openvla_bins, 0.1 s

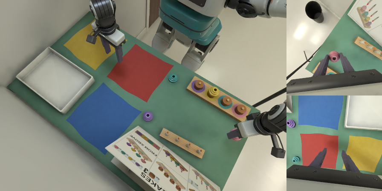R -132 -183 796, -1 36 93, -77 -60 23, 64. L 374 156 704, -1 37 93, -98 16 -7, 46. Base. Camera 1590, 0 -37 -93

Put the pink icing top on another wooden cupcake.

128 128 128 128 128 128 127 136 116 133 128 128 128 77 128 128 128
